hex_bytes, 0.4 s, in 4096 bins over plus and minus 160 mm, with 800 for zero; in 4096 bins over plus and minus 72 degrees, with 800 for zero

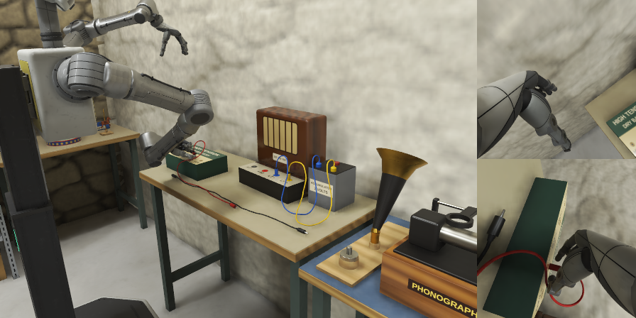R -224 517 1658, 88 47 11, -9 -7 99, 21, tips 15 26 129, 17 78 131, 6 48 76, -11 45 67. L -314 82 1926, 0 100 0, -82 0 -57, 104, tips 9 10 133, 25 -112 135, 7 -113 135, -11 -113 131. Base. Camera 610, -1 31 95, 100 5 0

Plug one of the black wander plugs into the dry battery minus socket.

82C7F66E782485B8439547F77D87FE7FE8057FF80980380E8008068118018047FE800800800000800800800800800800800800800800800800800800800
